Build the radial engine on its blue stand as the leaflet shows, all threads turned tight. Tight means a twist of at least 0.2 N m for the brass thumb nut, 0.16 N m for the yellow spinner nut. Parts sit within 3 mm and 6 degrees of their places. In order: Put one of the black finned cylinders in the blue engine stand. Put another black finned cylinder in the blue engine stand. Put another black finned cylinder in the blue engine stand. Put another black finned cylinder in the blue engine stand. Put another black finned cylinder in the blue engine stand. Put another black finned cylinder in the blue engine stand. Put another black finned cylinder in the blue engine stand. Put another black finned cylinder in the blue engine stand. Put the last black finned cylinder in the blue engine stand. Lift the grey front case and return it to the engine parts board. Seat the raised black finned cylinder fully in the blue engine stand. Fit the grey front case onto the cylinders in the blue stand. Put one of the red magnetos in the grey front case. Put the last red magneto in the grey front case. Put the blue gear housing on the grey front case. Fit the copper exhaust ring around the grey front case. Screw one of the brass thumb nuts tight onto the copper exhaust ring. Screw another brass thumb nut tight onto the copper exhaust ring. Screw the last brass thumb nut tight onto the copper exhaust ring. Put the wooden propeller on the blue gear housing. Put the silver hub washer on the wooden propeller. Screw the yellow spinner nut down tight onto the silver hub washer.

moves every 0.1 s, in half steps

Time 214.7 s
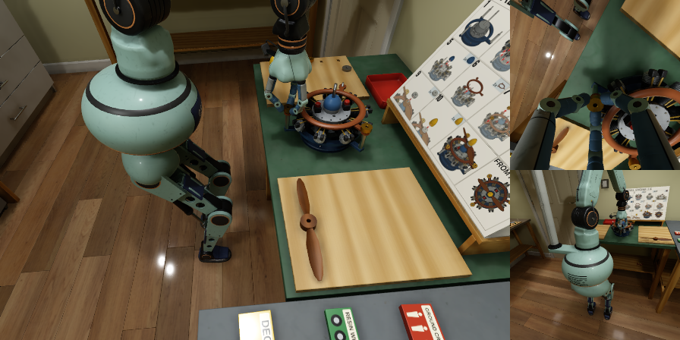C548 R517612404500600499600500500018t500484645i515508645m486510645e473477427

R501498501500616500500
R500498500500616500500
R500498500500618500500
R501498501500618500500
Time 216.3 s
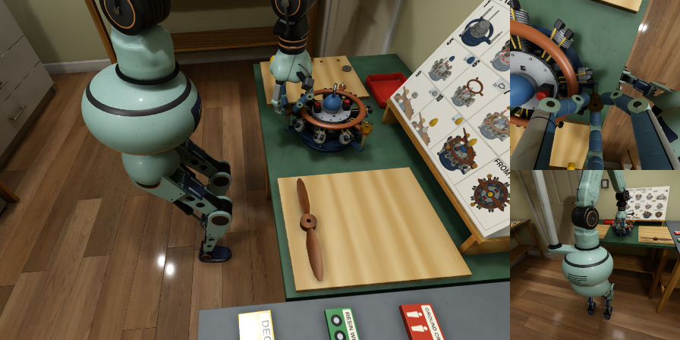C548 R517612404500600500403500524019t500483645i516508646m485509646e473477427

R500494500500456500500t500497500i502502500m497501500
R500494500500408500500t500496500i503503500m496502500
R500494500501384499500t500493500i506504500m494504500
R500498500501382499500t500493500i506503500m494504500
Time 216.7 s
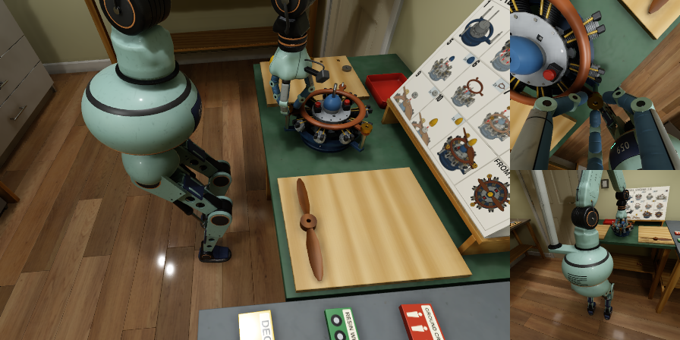C548 R517611404500600499402500480026t500479646i519511646m482511646e472477427

R500500500500382500500t500495501i504502501m495502501
R500500500500382500500
R500500500503384500500
R499500499503382500500
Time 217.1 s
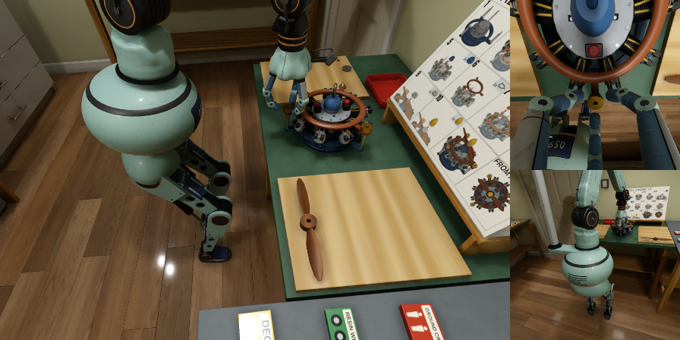C548 R517610404500600500464500407039t500473647i524513647m476514647e472477427

R500500500500382500500
R500500500500382500500
R500500500500384500500
R500502500501382499500
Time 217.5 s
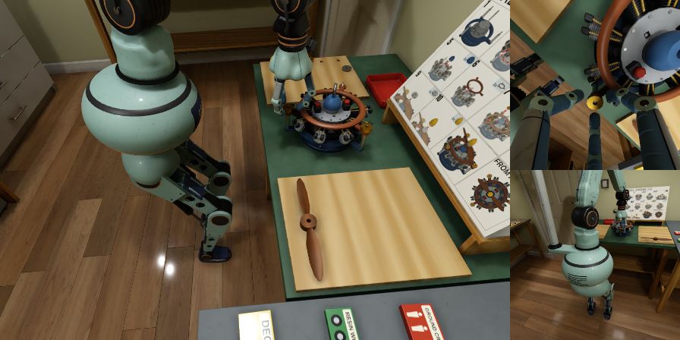C548 R517610404500600500549500413039t500473647i524513647m476514647e472477427

R500500500503382500500
R500500500500382500500
R500500500500382500500
R500500500500384500500
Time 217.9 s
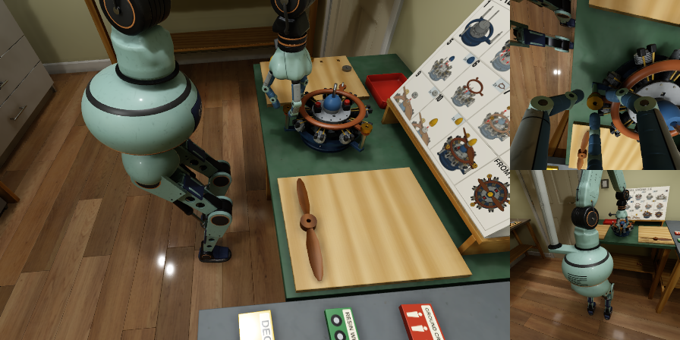C548 R517610404500600500599500483039t500473647i524513647m476514647e472477427

R500500500500382500500
R500500500500382500500
R500500500500382500500
R500500500500384500500
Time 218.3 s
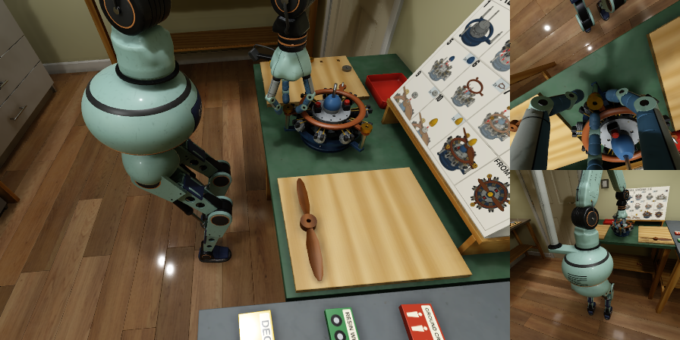C548 R517610404500600499575500566039t500473647i524513647m476514647e472477427

R500500500501382501500
R500500500501382501500
R500502500500382500500
R500504500501384499500t500506500i494497500m506497500
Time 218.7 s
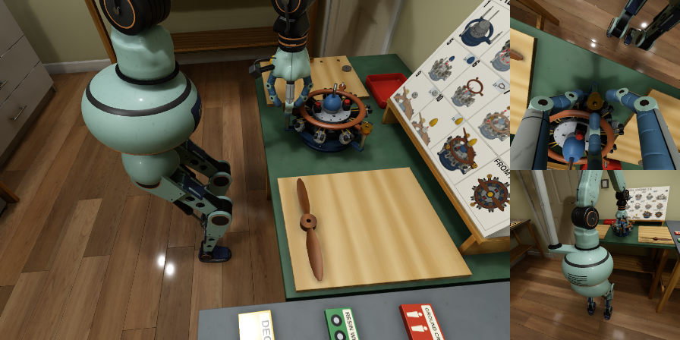C548 R517611404500600500507500600039t500473647i524513647m476514647e472477427

R500504500501382499500t500512500i489494500m511494500
R500504500500390500500t500512500m511494500
R500502500500432500500t500509497i488493495m512493495
R500502500500476500500t500519489i476486483m524487484
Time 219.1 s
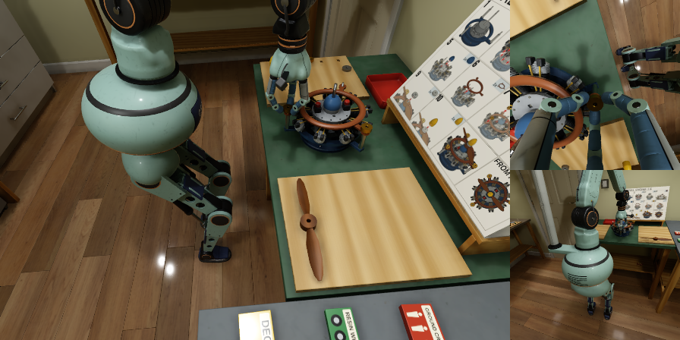C548 R517611404500600499432500573022t500481648i516510648m483509648e472477427

Rt500529480i465479469m535481470
Rt500530480i465479469m536480469
R500498500500508500500t500530479i464478467m537480467
R500498500500544500500
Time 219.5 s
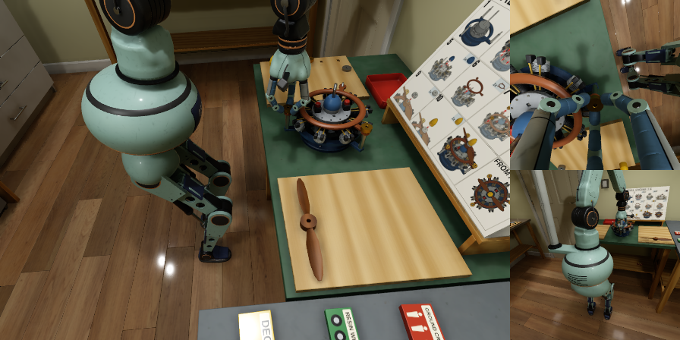C548 R517612404500600499431500572018t500483645i514509646m485508646e473477427

R500498500500582500500
R499498501500600500500
R499498501500604500500
R500498500499606501500
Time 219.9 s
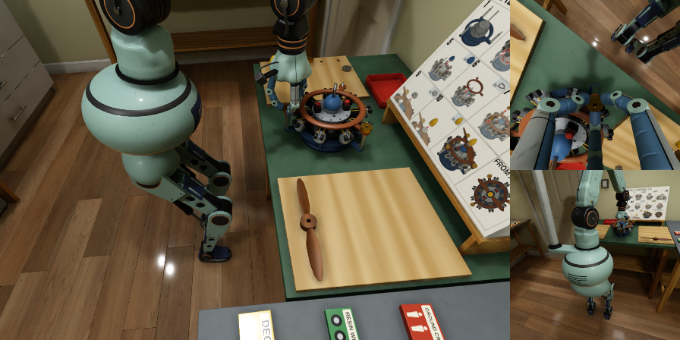C548 R517612404500600500492500600018t500483645i515509646m485509646e473477427

R500498500499604501500
R500498500499604499500
R500498500499606499500
R501498501499606501500
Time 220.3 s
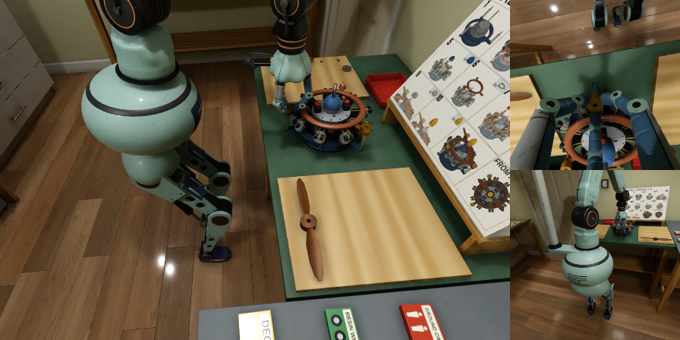C548 R517612404500600499566500575018t500483645i515509646m485509646e473477427

R501498501499604501500
R500498500500604500500
R500498500500600500500
R500498500500580500500
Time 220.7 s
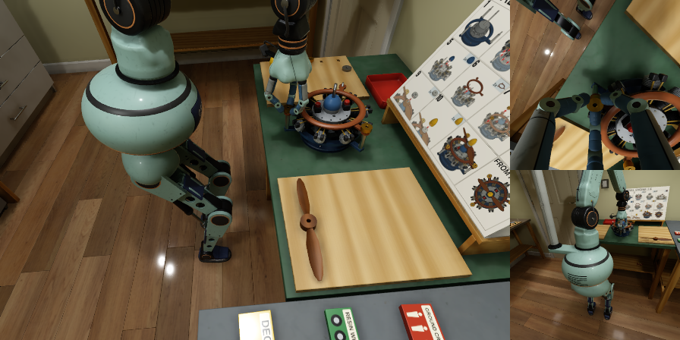C548 R517612404500600500600500508018t500483645i515509646m485509646e473477427

R500498500500556500500
R500498500500548500500
R500498500500546500500
R500498500499544501500
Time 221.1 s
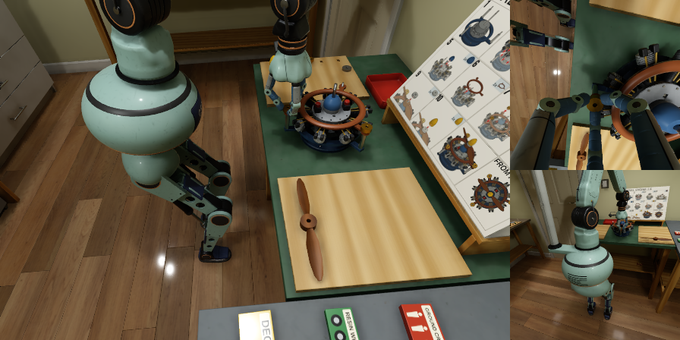C548 R517612404500600500595500469018t500483645i515509646m485509646e473477427

R500498500499544501500
R500498500500544500500t500530481m535478468
R500498500500546500500
R500498500500544500500
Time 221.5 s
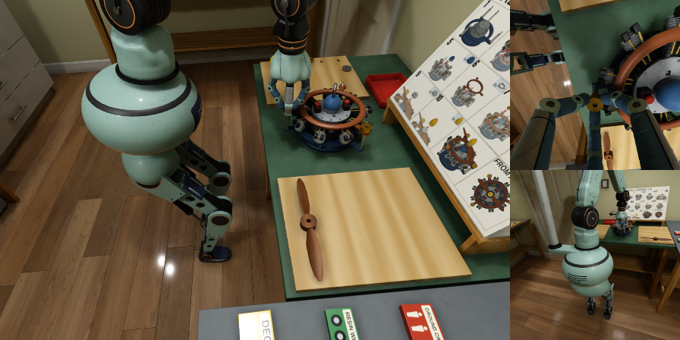C548 R517612404500600500579500439018t500483645i515509646m485508646e473477427

R500498500500544500500
R500498500500544500500
R500498500500544500500
R500498500499546501500
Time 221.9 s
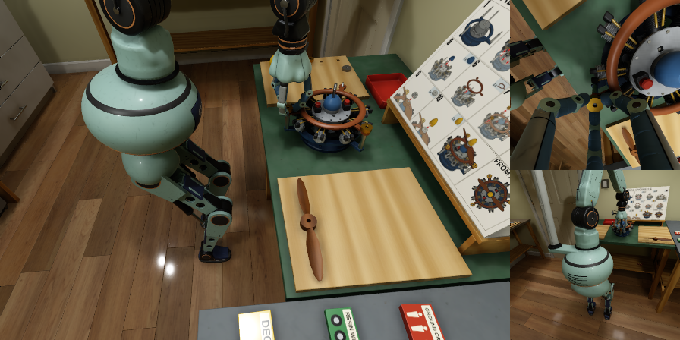C548 R517612404500600500555500416018t500483645i515509646m485508646e473477427

R500498500499546501500
R500498500500544500500
R500498500500544500500
R500498500500544500500
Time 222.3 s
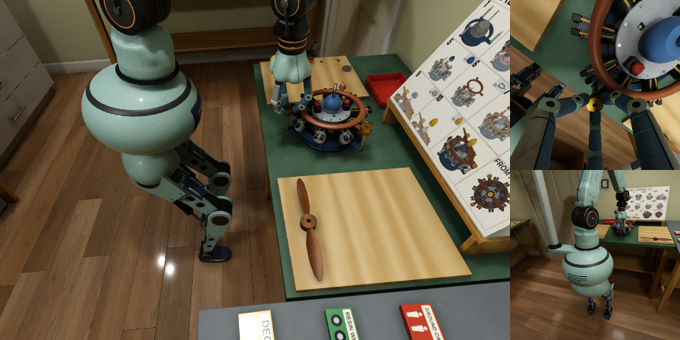C548 R517612404500600500524500403018t500483645i515508646m486509646e473477427

R500498500500546500500
R500498500500546500500
R501498501500544500500
R501498501500544500500
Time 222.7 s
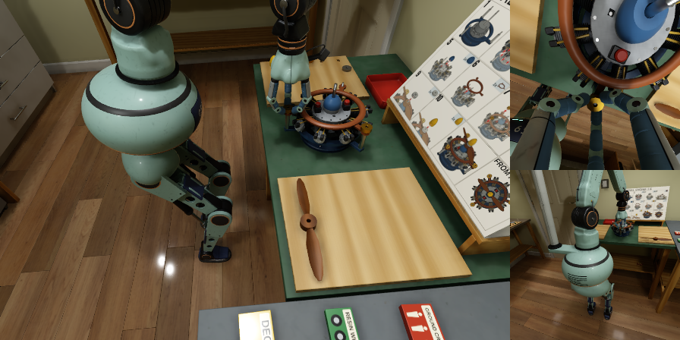C548 R517612404500600500490500400018t500483645i517506646m487511645e473477427

R501498501499544501500t500530480i461482467m532475469
R503498500499534501500
R503498500500522500500i459484466m530473469
R500498500500516500500i460486467m530471468
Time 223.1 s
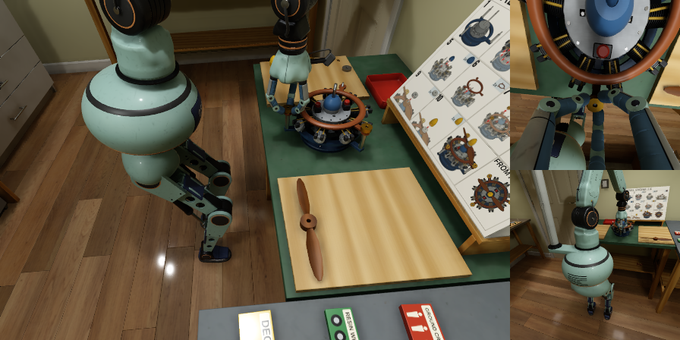C548 R517612404500600500465500406018t500483645i517503645m489513645e473477427

R500498500500514500500
R500498500500514500500i460488468m529469468
R500498500500518500500
R499496501500528500500t501530480i459490468m528467468
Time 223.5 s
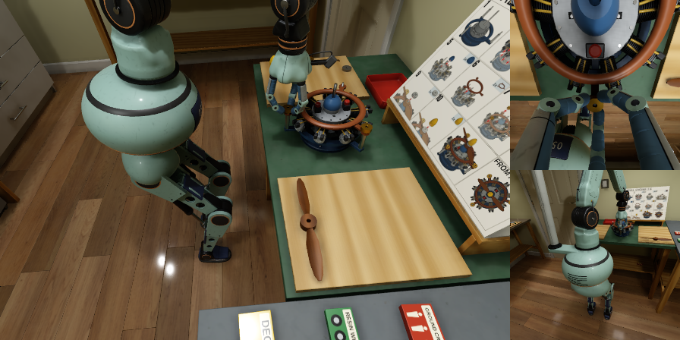C548 R517612404500600500456500410018t500483645i517502645m489513645e473477427

R499496501499538499500
R500498500499532499500t501530480i458492468m527466468
R500498500500522500500
R499496501500518500500t501530480i458493469m527465467
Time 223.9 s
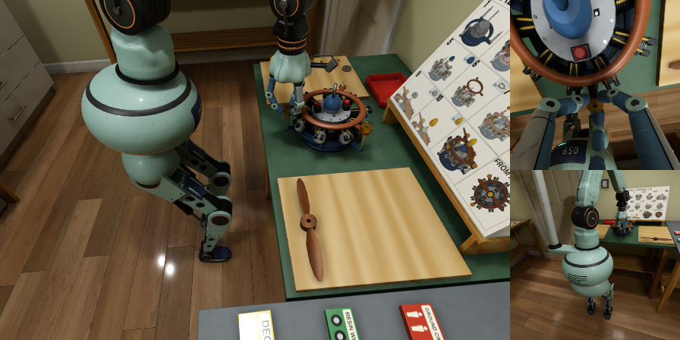C548 R517612404501600500438500422018t500483645i516502645m489514645e473477427

R500500500500494500500
R500500500500488500500t501530480i458494469m526463467
Rt501530480i458494469
Rt501530480i458494469m527463466
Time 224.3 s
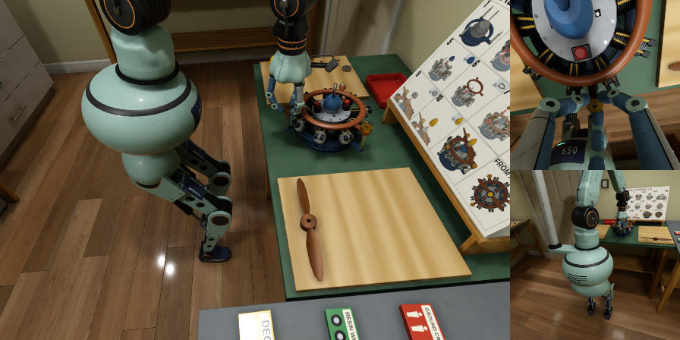C548 R517612403501600500439500421018t500483645i516504645m488513645e473477427

Rt501530479
Rt501520489i471494482m521474480
Rt500503498i495499498m504495498
Rt500498500i501500500m499501500
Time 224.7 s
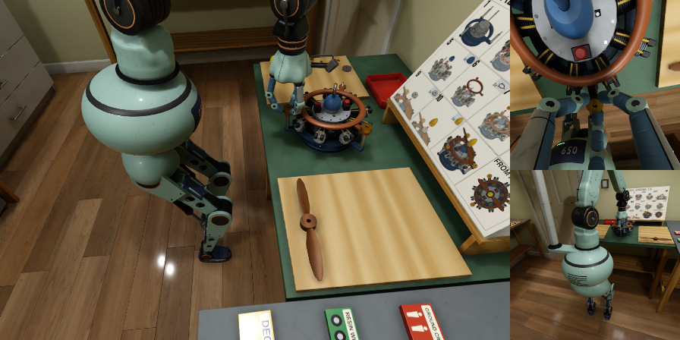C548 R517612403501600500439500421019t500482645i516504645m487513646e473477427

Rt500496500i503502500m497502500
Rt500493500i506506500m493502500
Rt500491500i507508500m490501500
Rt500494501i506509501m492500501
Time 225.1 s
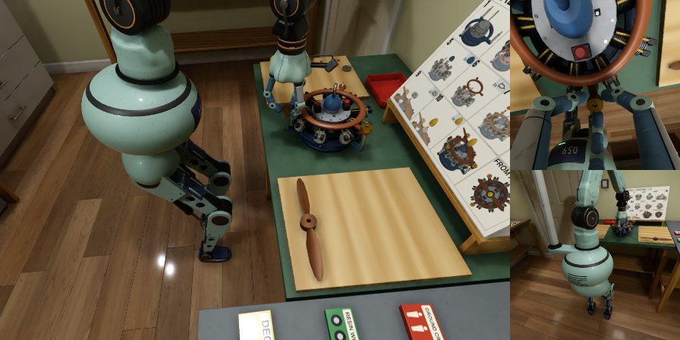C548 R517612404501600500438500421032t500475645i522508645m481515646e473477427

Ri502505501m495499501
hold
R500498500
Rm500499500
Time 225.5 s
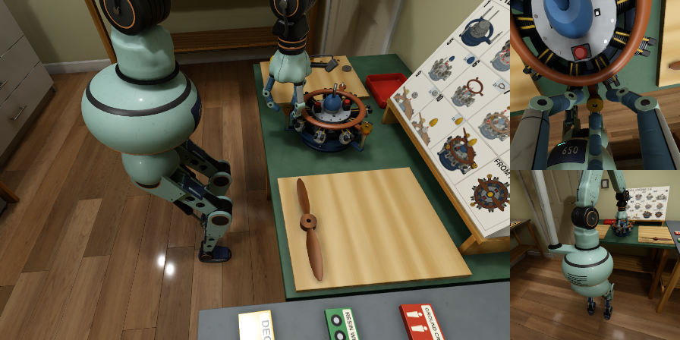C548 R517612404501600500438500421039t500472646i524513646m476514647e473477427

hold
hold
R500480500
R502460504500496500500i499500500m501499500
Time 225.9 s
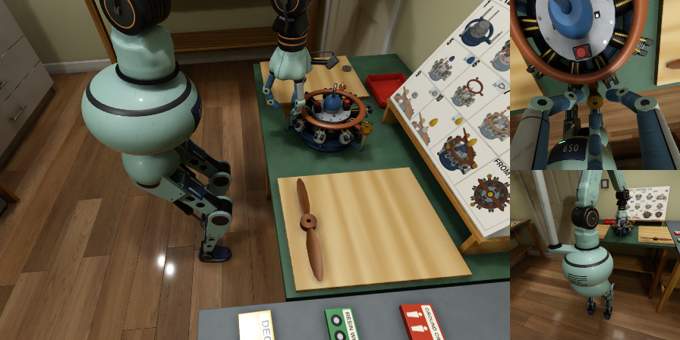C548 R517609404501600500438500421039t500472646i524513646m476514647e471476427

R507456522500484500500t500504499i494497498m506497498
R512464546500468500500t500501500i499500500m501500500
R520480573500446500500m499500500
R527494595500430500500m497501501
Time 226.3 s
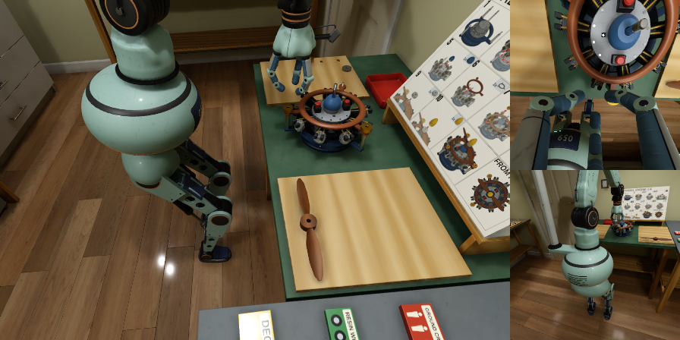C548 R521602416501600499466500406035t500474646i522513646m478513646e466473433

R530500606500422500500
R530500609501418501500
R532500610501416501500
R533502609503418500500
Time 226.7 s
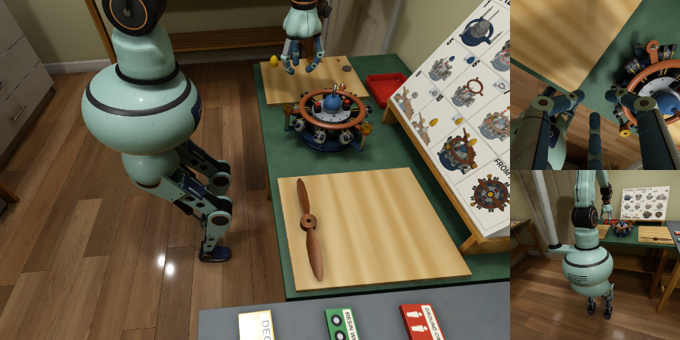C548 R528602440500600499526499404037t500474646i523513646m477513647e468474440

R532502610503418500500
R532500610503418500500
R532500610503418500500
R532502613501418501500
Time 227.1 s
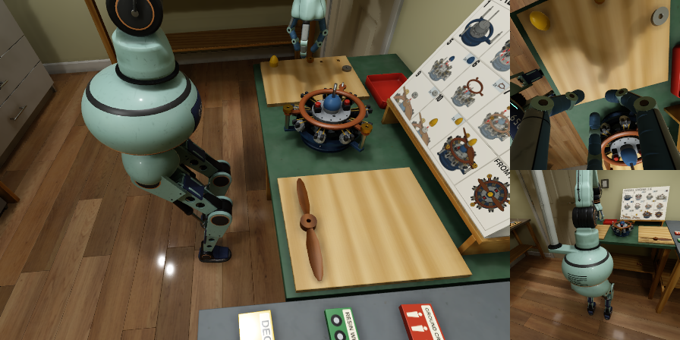C548 R534602461500600499573499431037t500474646i523513646m477513647e474477447

R532504610501418501500
R533508609503418500500
R533524609503420500500
R533542609503420500500
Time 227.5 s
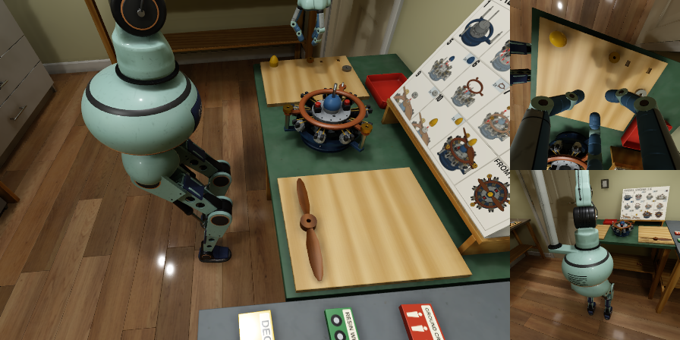C548 R542606488500600499600500493037t500474646i523513646m477513647e482484458

R527560595503430500500
R522570577503444500500
R515556546503466500500
R507536520501484499500
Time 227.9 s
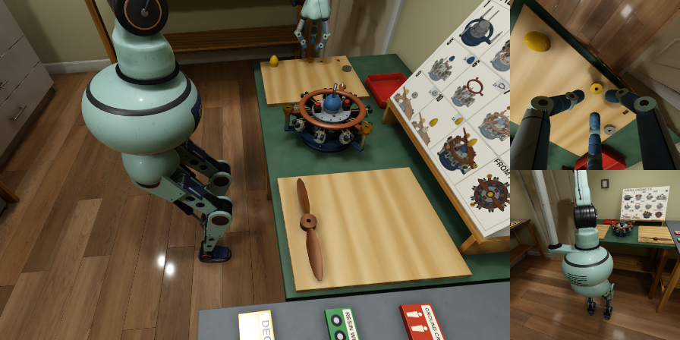C548 R546618502499600500596501528037t500474646i523513646m477513647e491496469

R502518504
hold
hold
hold
R501506501
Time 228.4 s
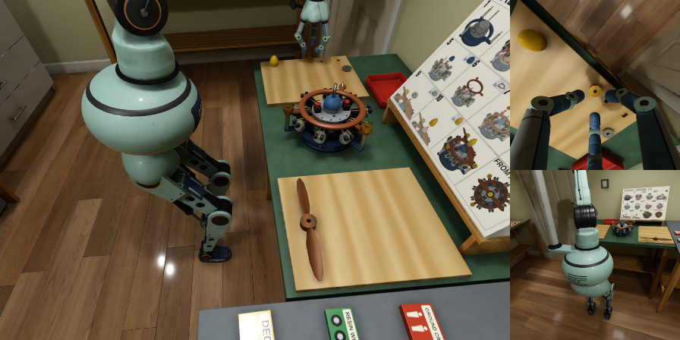C548 R546620503500600500595500530037t500474646i523513646m477513647e492497469

R502512504
R500522503
R500532500
R500536500
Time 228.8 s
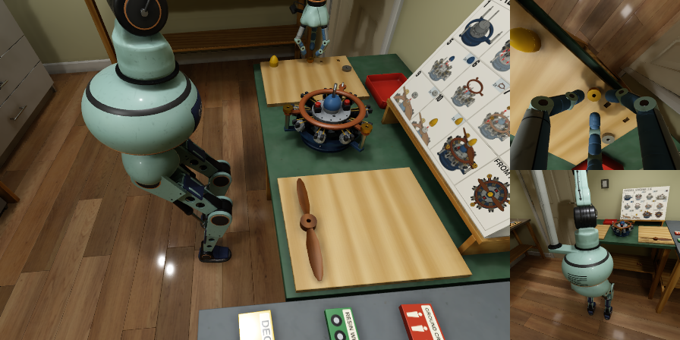C548 R546625503500600500596500530037t500474646i523513646m477513647e494499471

R500534500t500505500i496498500m504498500
R500526500t500509500
R500516500t500504500m505498500
R500508500t500504500i496498500m505498500
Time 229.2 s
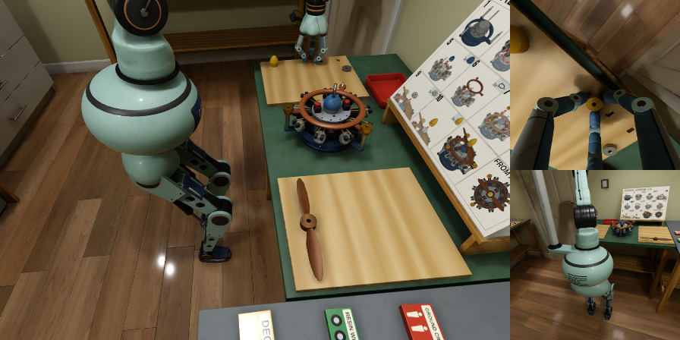C548 R546630503500600500596500530028t500480646i519511646m480511647e496503472

Rt500499500i496498500m504497500
R500500500i496498500m504497500
Rt500504498i496498498m505497497
Rt500510496i491494495m511494494
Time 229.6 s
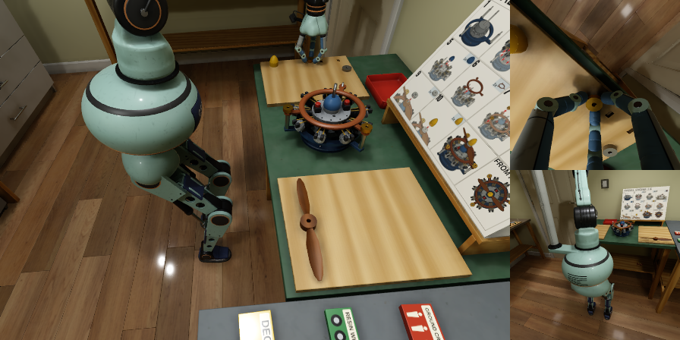C548 R546631503500600500596500530023t500479646i516509646m483509647e496503472

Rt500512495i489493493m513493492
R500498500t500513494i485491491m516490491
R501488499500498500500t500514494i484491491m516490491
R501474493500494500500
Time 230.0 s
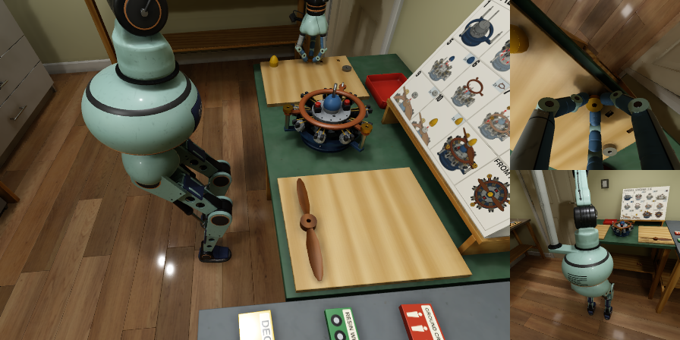C548 R546630503500600500595500530020t500481646i515509645m485509645e496502472

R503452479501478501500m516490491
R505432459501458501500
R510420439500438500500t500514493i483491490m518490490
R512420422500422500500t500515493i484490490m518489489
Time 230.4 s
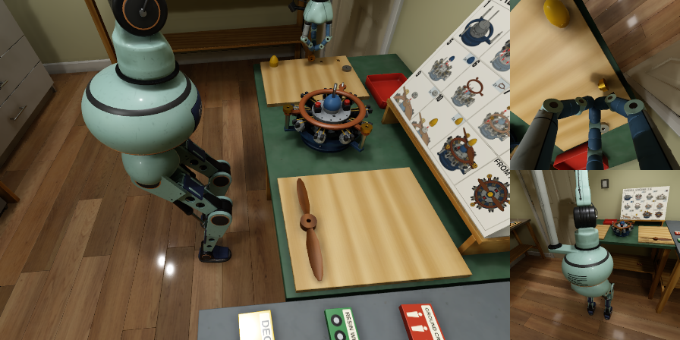C548 R547618497500600501586499551001t500490642i506504641m493504641e490493464

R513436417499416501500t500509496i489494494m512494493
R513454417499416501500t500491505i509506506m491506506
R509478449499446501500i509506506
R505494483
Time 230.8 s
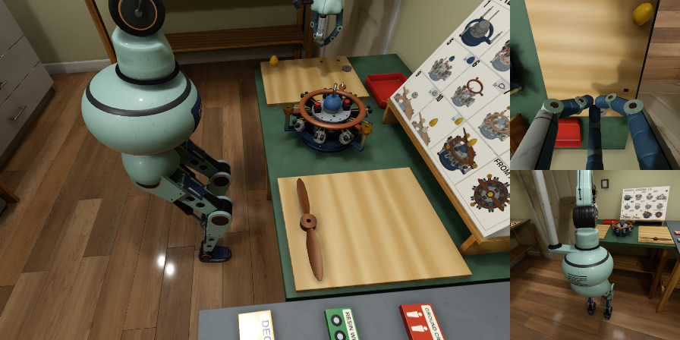C548 R550605479500600501541499591009t500486645i510506644m490506645e486487456

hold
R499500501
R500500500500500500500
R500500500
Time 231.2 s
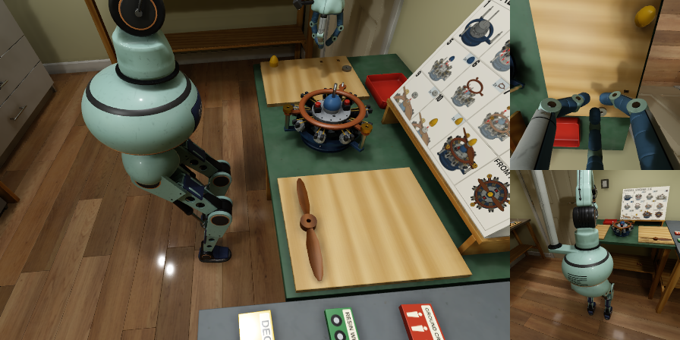C548 R550605479500600500540500592017t500483647i514508646m486508646e486487456

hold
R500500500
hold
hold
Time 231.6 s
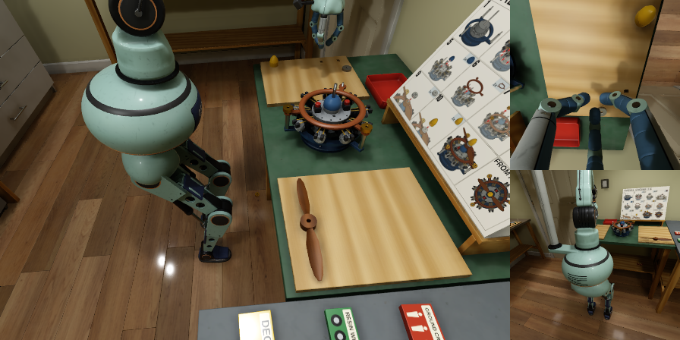C548 R550605479500600500540500592018t500483647i514508646m485508646e486487456

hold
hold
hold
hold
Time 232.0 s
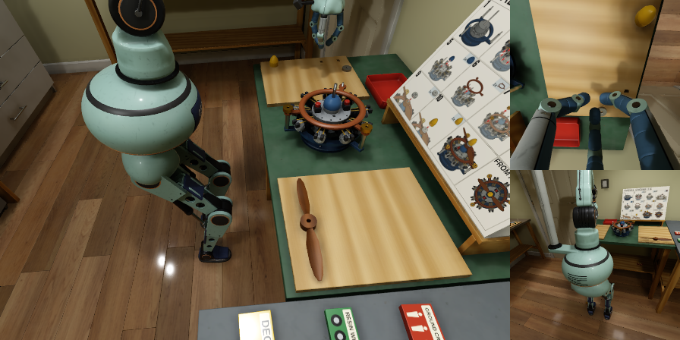C548 R550605478500600500540500592018t500483647i514508646m485508646e486487456

hold
hold
R492500512
R481498523500498500500
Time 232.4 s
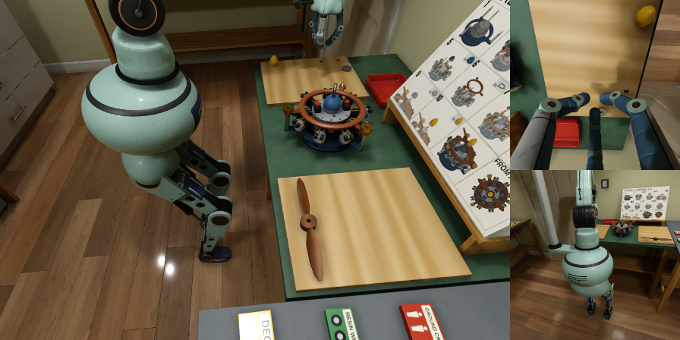C548 R549605479500600500540500592018t500483647i514508646m485508646e486487456

R465496544500496500500
R449494562500496500500
R441494573500494500500
R436494579500494500500
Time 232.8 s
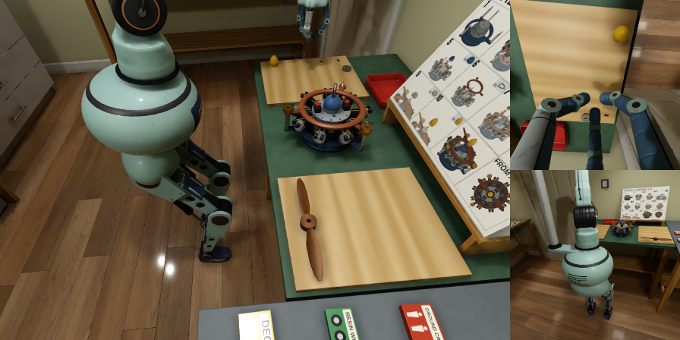C548 R539604492500600500536500593018t500483647i514508646m485508646e481484460

R436494582500494500500
R436494582501494501500
R434494581501494501500
R436494579500494500500
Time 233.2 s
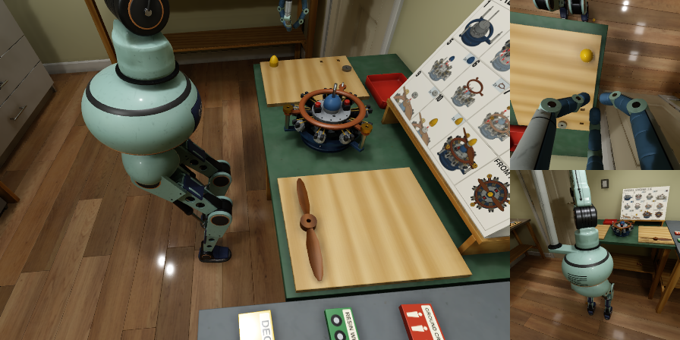C548 R525603510500600500532500595018t500483647i514508646m485508646e475483467

R436494579500494500500
R437494581501494501500
R440494578501496501500
R445494569501496501500
